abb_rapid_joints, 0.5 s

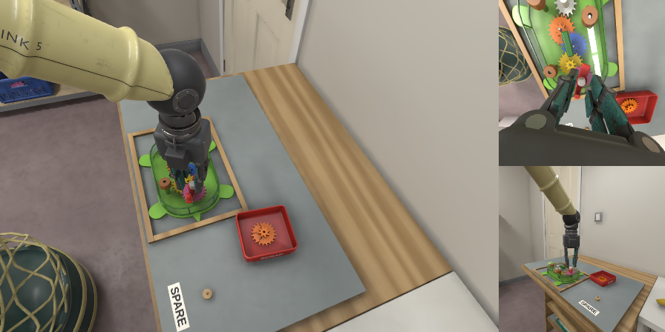R joints 152 4 2 101 -6 -51 131, 745 -239 108, 1 0 -100, 79 -62 1, 24. Torso joints 462. Camera 668 -559 594, 32 49 -81, 88 -48 6
MoveAbsJ [152.0,4.3,2.0,100.9,-6.1,-50.9,131.5], vmax, fine, tool0;
g_MoveTo 24.5;
Set_torso [462.1];

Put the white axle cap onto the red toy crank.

MoveAbsJ [156.6,6.2,0.8,97.0,-6.9,-59.2,129.7], vmax, fine, tool0;
g_MoveTo 112.0;
